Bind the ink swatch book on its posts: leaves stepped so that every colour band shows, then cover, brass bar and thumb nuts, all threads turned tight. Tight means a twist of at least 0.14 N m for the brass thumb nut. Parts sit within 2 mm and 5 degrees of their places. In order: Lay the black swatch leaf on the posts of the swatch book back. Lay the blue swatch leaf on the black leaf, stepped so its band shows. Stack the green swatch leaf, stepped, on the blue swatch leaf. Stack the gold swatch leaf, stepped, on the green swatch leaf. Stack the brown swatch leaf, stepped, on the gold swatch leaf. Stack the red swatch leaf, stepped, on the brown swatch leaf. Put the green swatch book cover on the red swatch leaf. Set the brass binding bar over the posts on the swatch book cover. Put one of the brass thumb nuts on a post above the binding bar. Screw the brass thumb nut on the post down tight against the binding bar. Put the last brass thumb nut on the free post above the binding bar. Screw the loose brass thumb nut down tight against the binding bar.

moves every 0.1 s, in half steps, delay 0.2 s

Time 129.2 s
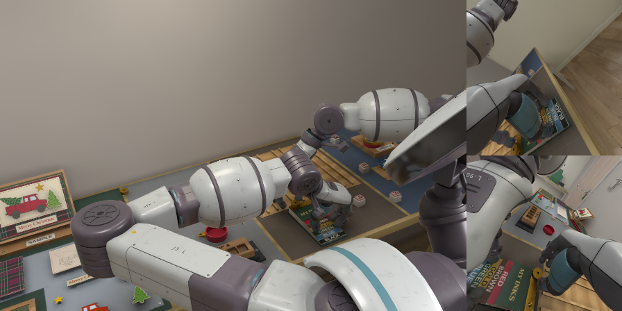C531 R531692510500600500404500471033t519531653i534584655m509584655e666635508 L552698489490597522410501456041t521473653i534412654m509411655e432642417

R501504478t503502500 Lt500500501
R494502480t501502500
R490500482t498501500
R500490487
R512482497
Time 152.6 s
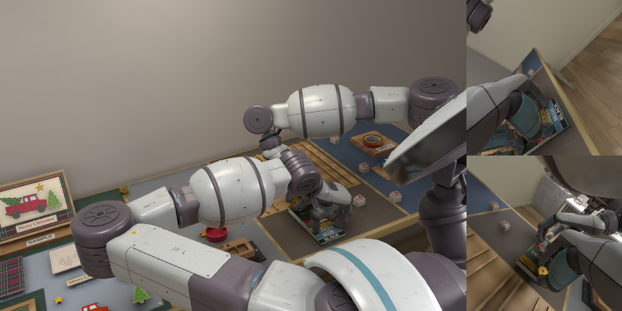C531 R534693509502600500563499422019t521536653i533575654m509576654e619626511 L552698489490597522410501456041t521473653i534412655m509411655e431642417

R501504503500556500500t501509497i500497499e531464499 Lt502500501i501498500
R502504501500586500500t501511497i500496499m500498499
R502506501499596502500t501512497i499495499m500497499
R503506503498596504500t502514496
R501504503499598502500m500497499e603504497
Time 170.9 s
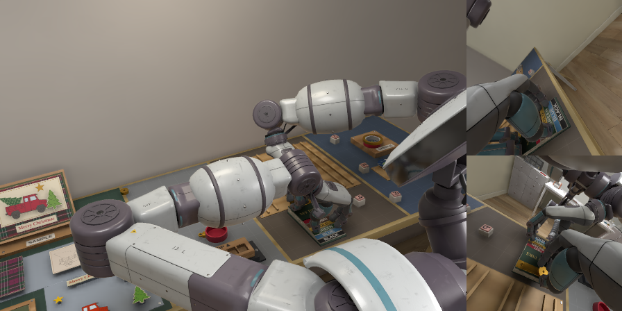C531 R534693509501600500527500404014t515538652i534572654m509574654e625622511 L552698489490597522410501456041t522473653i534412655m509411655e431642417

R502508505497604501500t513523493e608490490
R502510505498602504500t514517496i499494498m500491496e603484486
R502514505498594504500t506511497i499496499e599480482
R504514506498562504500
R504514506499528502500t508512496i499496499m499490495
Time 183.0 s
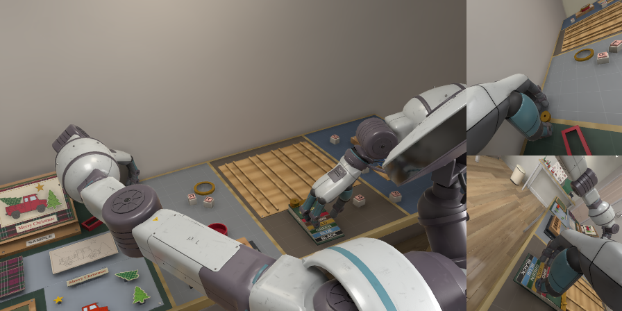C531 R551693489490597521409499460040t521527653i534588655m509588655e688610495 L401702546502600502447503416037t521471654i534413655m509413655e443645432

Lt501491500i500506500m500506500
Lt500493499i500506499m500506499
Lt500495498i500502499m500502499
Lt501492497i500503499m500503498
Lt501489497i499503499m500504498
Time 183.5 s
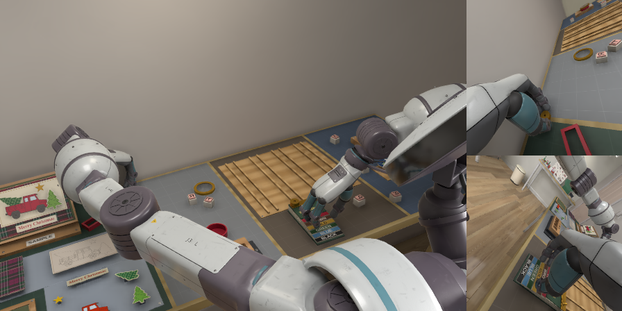C531 R551693489490597521409499460040t521527653i534588655m509588655e688610495 L401702546502600502446503416019t521463655i534425655m509423655e442645431

L501504503
R497506503 L501498503
R496514505 L502488501
R498520504 L501470498i500504499e489482486
R500524500501502498500 L503452493e481474478
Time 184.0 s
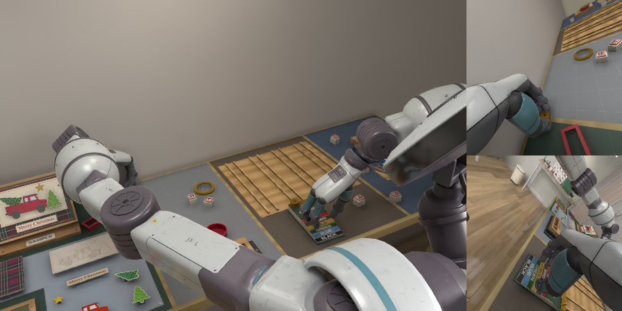C531 R551693489490597521409499460040t521527653i534588655m509588655e688610496 L401702546502600502446503416017t521462653i533425655m509423654e442645431

R501522498 L508436484e469472462
R501518498 L515428476e459470446
R500518500 L538434471
R501520503500500500500 L564444472
L586470476
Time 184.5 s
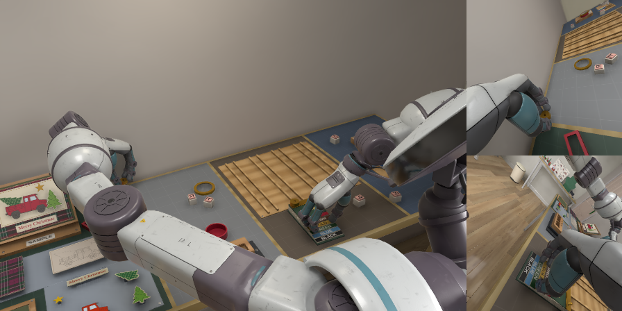C531 R550697489491597522408500460041t520527653i533588655m509588655e686612497 L403689543501600503446503416017t521462653i534425655m509423655e436639423

Rt503502500i501502500 L599490482e468496441
L606502485499502497500e477498454
L606502485499504497500e484498464
Rt503502500 L606504485501506498500e488500474
Rt504502500 L604502484501508498500e491500481
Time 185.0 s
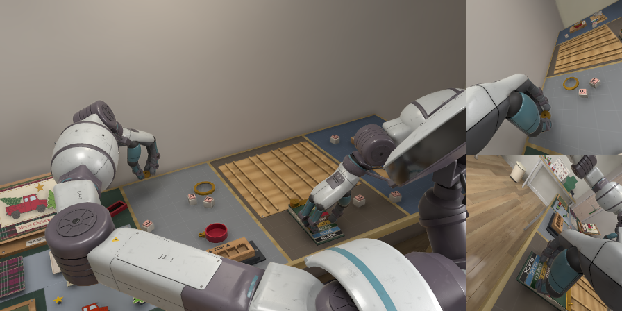C531 R550697489491597522408500461041t520527653i533588654m509588654e686611497 L426681536501600503446503416017t521462653i534425655m509423655e425636406

L604504484499508497500e495500491
Ri501502501 L603504486499508497500e497498492
Rt504503500m501500500 L603504486499508497500e500498500
Rt505503500 L603500486499508497500e502496505
L603502486501508498500e504496511
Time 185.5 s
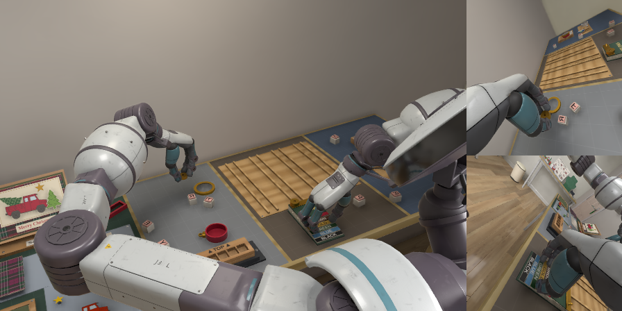C531 R550697489491597522408500461041t520527653i534588654m509588654e686612497 L455681532501600503441503419017t521462653i534425655m509423655e423635401

L604502484501508498500e505496513
Rm499500500 L604502484499508497500e508494517
Rt503503501 L603502486498506499500
L603502486500506500500
Ri500503501 L604504484501508498500e512494526
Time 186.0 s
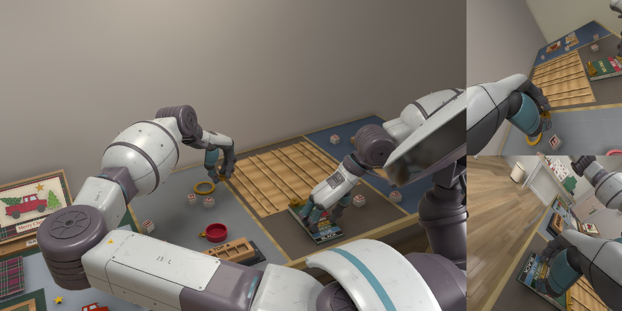C531 R550697490491597522408500461040t522527653i534588654m510588654e686612497 L483681527502600503435504424017t521462653i534425655m509423655e424634403

L602502485499508497500
L603502486498508499500
L603504486500508500500e522490539
Rt503501500 L603502486501508498500
L602500485499508497500
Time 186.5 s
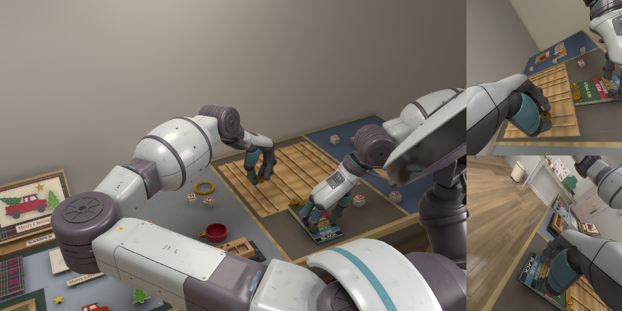C531 R550697489491597522408500461040t521528654i533588655m509588654e686611497 L512681523502600503430504428017t521462653i534425655m509423655e428632411

Rt503501499 L600504484498506499500e529494546
L592510487500506500500e530494545
Ri501503501 L578520489500508500500e528500539
Rt502501500 L546534495501508498500e516514523
L519542498501508498500e507520510
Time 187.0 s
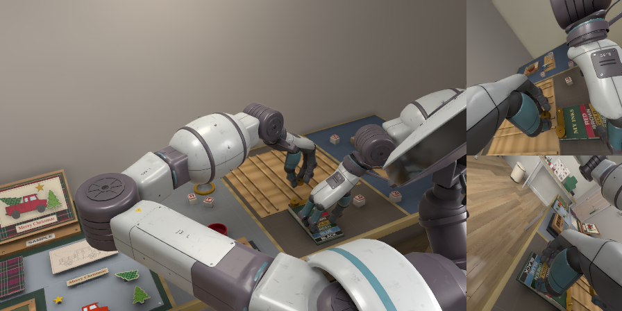C531 R550697489491597522408500460040t522528653i533588655m509588654e686612497 L539682518502600502426503433017t521462653i534425655m509423655e436630423

L504534502
Rt501500500 L500520504499504497500
L499512502
Ri501504501 L497506501500502500500
Rt501501501
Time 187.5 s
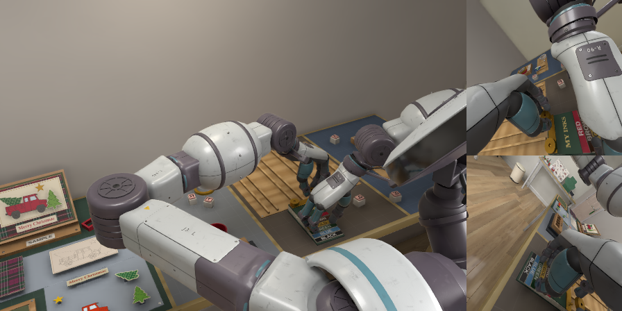C531 R550697489490597522408499461040t522528653i534588655m509588654e686612497 L546689518503600502422504437017t521462653i534425655m509423655e438634427

L499500502
Rt500500501
Ri501504501
hold
hold
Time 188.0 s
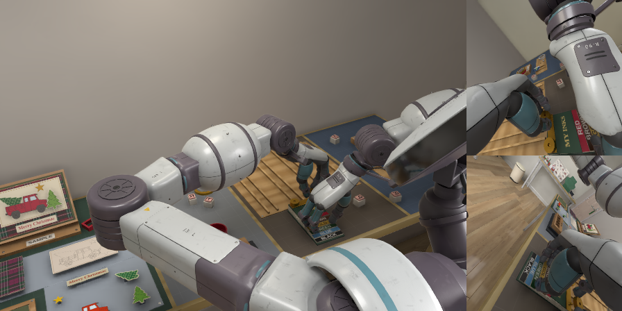C531 R550697489490597522408500461039t522528653i534588655m509588654e686612497 L546690517503600503422504438017t521462653i534425655m509423655e438634426

Ri501505501 L498504504
Rt499499500 L497504505
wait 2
Ri502505500
Rt499498500
L499504502
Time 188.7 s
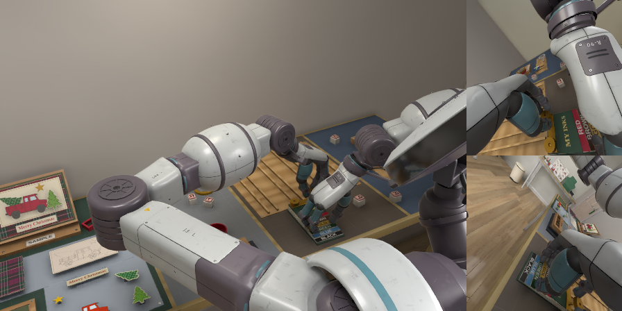C531 R550697489490597522408500461039t522528653i533588655m509588654e686612497 L546690518503600503422504438017t521462653i534425655m509423655e438634427

R500518504500500500500t499498500i501504501 L499508502499500497500
L499512502
L498512504
R500518504t499498501i500504501 L499510502t502491498i499504499m499505498
L499508502
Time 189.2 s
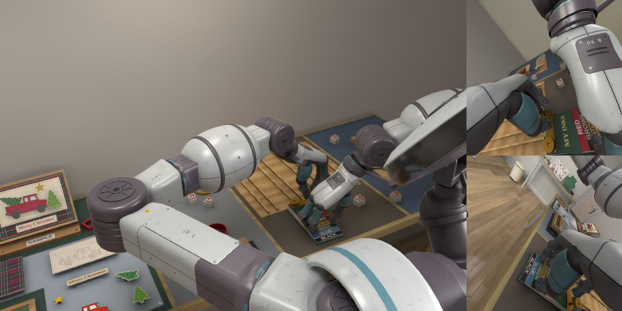C531 R550697489490597522408500461040t522528653i534589654m509588654e686612497 L546691518504600502422505438017t521462653i534425655m509423655e438635426

L500506500
Rt499497500i500503501 L501506503
L501508503
L499514502
L498514504500514500500
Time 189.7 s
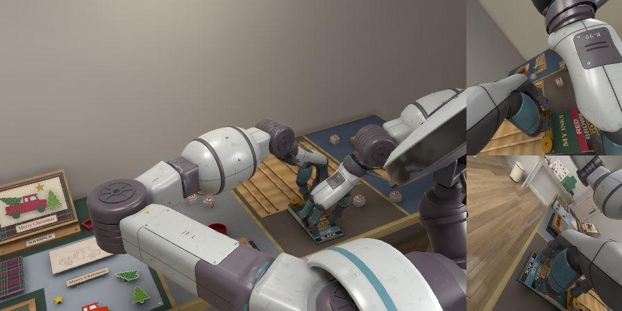C531 R550697489491597522408500461040t521528653i534589654m509588654e686612497 L546693517504600502422505438017t522462653i534425655m509424654e438636426

Rt500498501 L500508504500540500500e510554511
L500504504498556499500e523588522
Ri501504501 L498506504498546499500
L501506503498524499500
hold
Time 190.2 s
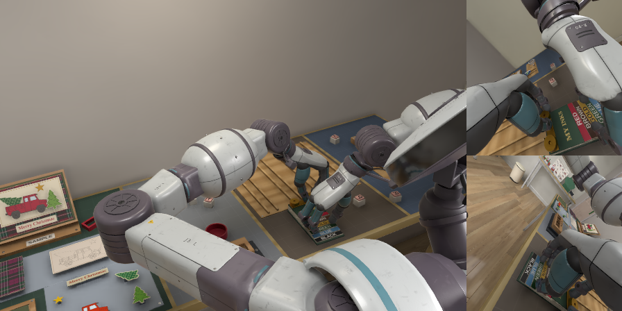C531 R550697489490597522408500461040t521528653i533588655m509588654e686612497 L546694518505600502409505459017t522462654i534426655m509424654e440647429

L499504502
Lt500491498
hold
Lt500492498i499503499m500503499
Rt500497500 Lt500497499i500501499m500501499
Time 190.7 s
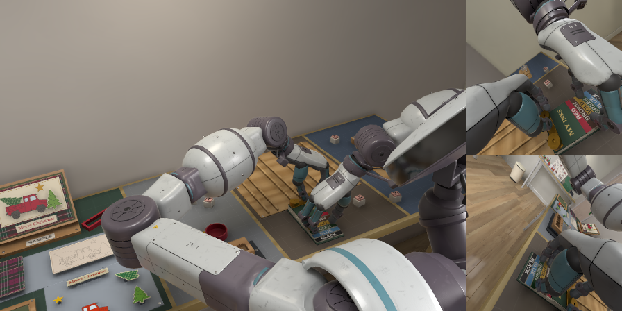C531 R550697489490597522408500461040t521528653i534588655m509588654e686612497 L546694518505600501405505468017t522462654i534426655m509424654e442650430

Lt501500500i500499500m500499500
Lt501501500
Rt500497501 Li500499500m500499500
Lt500501500i500499500m500499500
Lt500502500i500497500m500498500
Lt500506500i500493500m500494500
Ri501504501 Lt499505500i500492500m500494500
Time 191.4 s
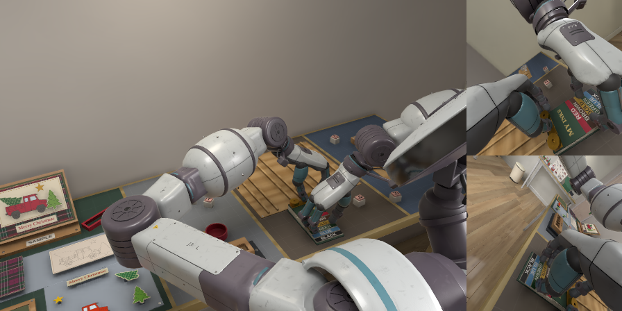C531 R550697489490597522408499461040t521528653i534588655m509588654e686612497 L546694518505600500405505468020t522464654i534425654m509422654e442650430

Lt499503499
hold
Lt500499500
Ri500505501
L500506504500500504500
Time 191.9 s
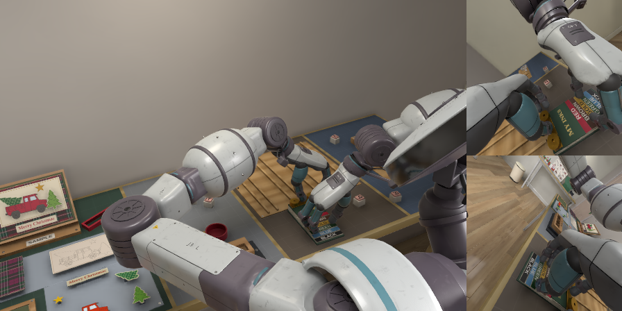C531 R550697489490597522408500461040t521528653i534588655m509588654e686612497 L546694518505600500405505468033t521469653i534416655m509416654e442650430

L500510504498500510500
Rt501496500 L500510504498500510500
hold
hold
Ri501505501 Lt499501500
hold
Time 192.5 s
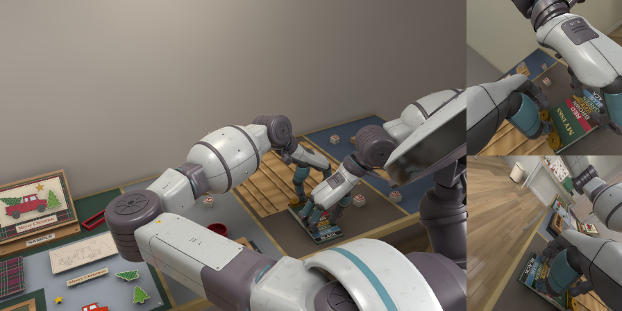C531 R550697489490597522408499461040t521528653i533588655m509588654e686612497 L546695518499600500405499468032t522468653i534416655m509416654e443648432

hold
L508488488
Rt502497501 L520474476
L538486484
L549510498
L532518506
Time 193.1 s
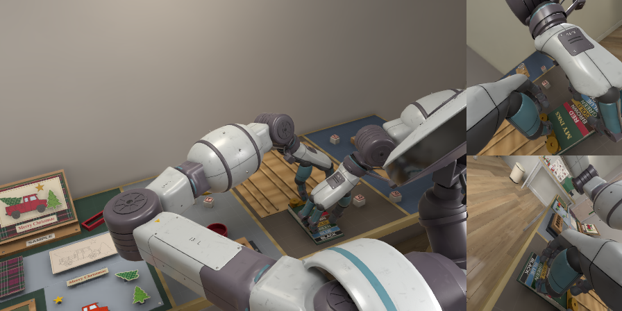C531 R550697489490597522408499461041t521527653i534588655m509588654e687612497 L548692515499600500405499468032t521469653i534416655m509416654e443646432

L506512507
L482506505
Ri501505500 L473504505t499500500
L471504511
L474504514
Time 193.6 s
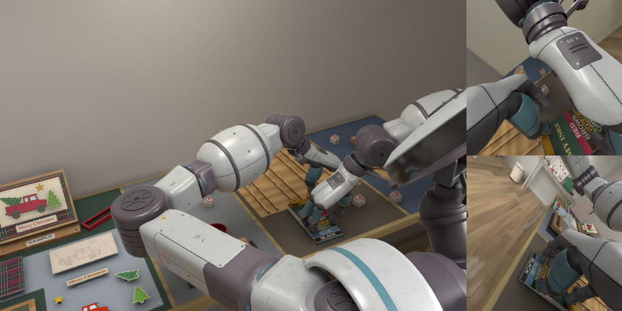C531 R550697489490597522408499461040t521528653i534588655m509588654e686612497 L553694515499600500405499468031t522468653i534416655m509416654e446648435

Rt502496501 L479502521
Ri501504501 L484502526
L492502527t497500499
L498504528
L505502527e513494515
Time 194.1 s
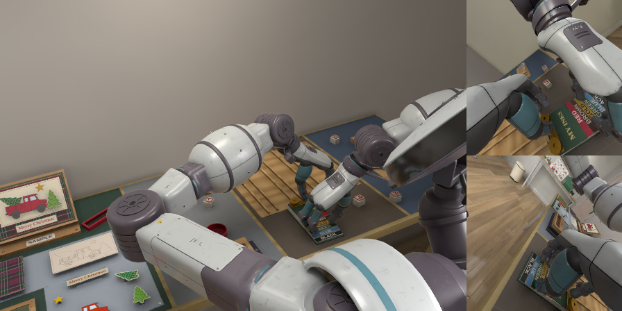C531 R550697489491597522408500461041t521528653i534589654m509588654e686612497 L547694518500600500405500468033t522469654i534416655m509416654e444649433

Ri500503501 L506500525t499499500
L498488519t500498500
L488482508t501499500
Ri500503501 L487496481
L491518458
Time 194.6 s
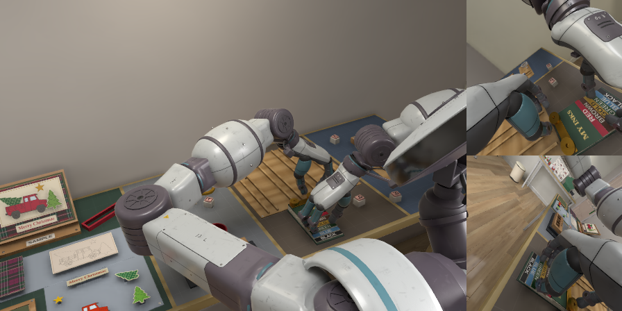C531 R550697489490597522408500461041t521528653i534589654m509588654e686612497 L547693524500600499405499468032t520469653i534416655m509416654e448648437

Ri500503501 L494520466
Ri500503501 L498510486
hold
L501502503498500499500
hold
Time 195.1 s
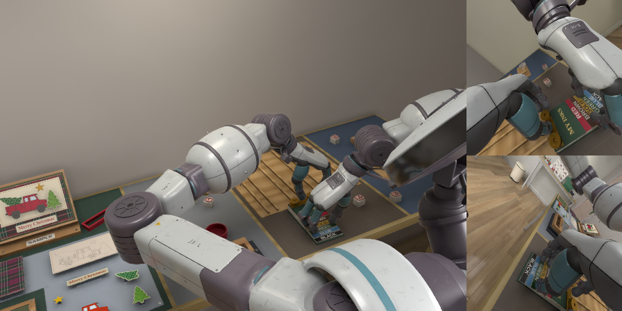C531 R550697489490597522408500461041t521527653i534588655m509588654e686612497 L545694518500600500405500468032t521468653i534416655m509416654e443649432

hold
Ri501503501 L509492491e496488498
L523484480e499482502
L540494485e508492510
L549512498e520504523
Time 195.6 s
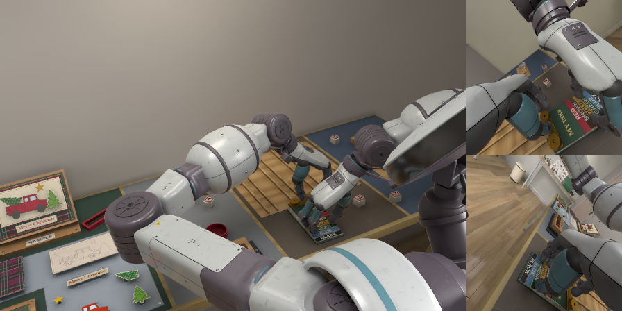C531 R550697489490597522408500461041t521527653i534588655m509588654e686612497 L546693517500600499405500468032t521468653i534416655m509416654e443648432

L532518508e515508516
L505512509e505506504
Ri500503500 L483506508e493502492
L473506505t499501501
L471504511
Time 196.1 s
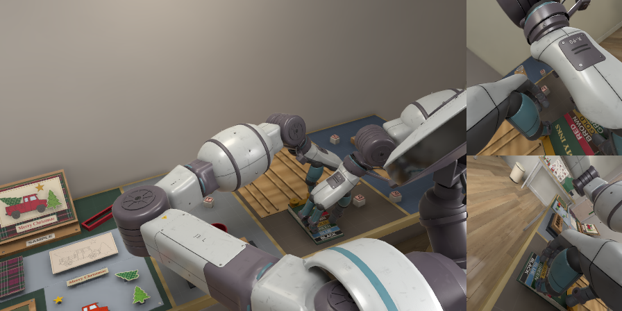C531 R550697489490597522408499461041t521527653i534589655m509588654e686612497 L554694515500600499405500468031t522468653i534416655m509416654e446647436

L475504517t497503501
Rt502498500 L479504521
L485504524t495501500
L493502525t496499499
Ri501502501 L498502528t497498499
